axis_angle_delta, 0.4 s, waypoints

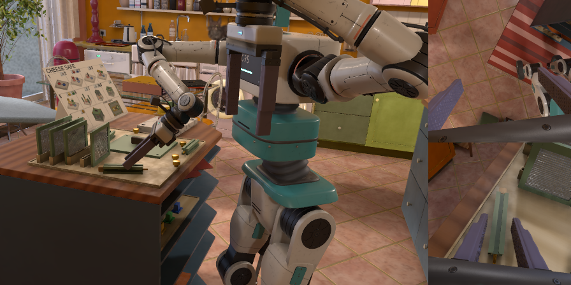R 454 -125 905, 68 -19 -71, -27 -96 0, 41. L 310 370 1170, 0 0 -100, 0 -100 0, 128. Base. Camera 618 1008 1356, -34 -88 -32, -94 34 5

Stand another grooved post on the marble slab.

right position: 0.0 0.1 -1.6; rotation: 0.36 0.04 0.93 0.1
left position: 0.1 -0.1 0.0
base: 0.0 0.0 0.0
